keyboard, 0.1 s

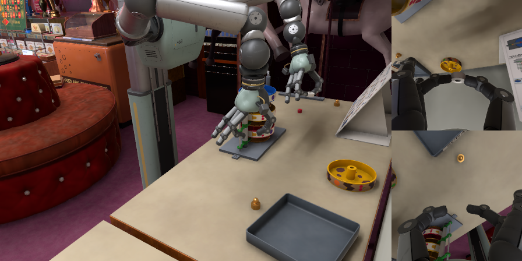R 132 410 800, -2 100 0, -97 -2 -25, 34, tips 0 -26 129, 23 102 129, 0 25 130, -23 102 129. L 377 390 1051, 16 86 -48, 90 8 43, 20, tips 0 22 129, 23 -83 143, 0 -16 130, -23 -76 145. Base. Camera 1385, -3 43 90, 100 6 0

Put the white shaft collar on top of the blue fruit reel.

L> a17 r14 w6 x15 thumb 0 -2 -1 middle 0 3 -2
